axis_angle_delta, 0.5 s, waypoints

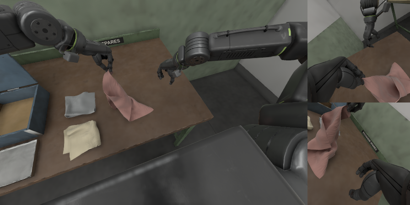R 438 -199 159, -5 -2 -100, 90 43 -6, 41, tips 13 13 104, 20 66 105, 5 66 105, -8 34 55, -18 33 50. L 490 22 245, 0 0 -100, -43 90 0, 0, tips 12 -34 105, 20 -42 106, 5 -41 105, -9 -36 47, -18 -35 43. Base. Head -20 58. Camera 118 -24 544, 50 -18 -85, -34 -94 0

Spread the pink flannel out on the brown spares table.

right position: 0.0 0.0 0.0; rotation: 0.38 -0.22 0.90 0.7; gripper: 4.0; thumb: 0.0 -0.1 0.0; index: 0.0 0.1 0.0; middle: 0.0 0.0 0.0; ring: 0.0 0.0 0.0; little: 0.0 0.0 -0.1
left position: 1.5 0.4 8.8; rotation: 0.05 0.11 0.99 0.9; gripper: 0.0; thumb: 0.7 -3.7 -2.2; index: -0.7 1.9 -1.0; middle: -0.2 1.7 -1.1; ring: 0.0 0.0 0.0; little: 0.0 0.0 0.0
base: 0.0 0.0 0.0
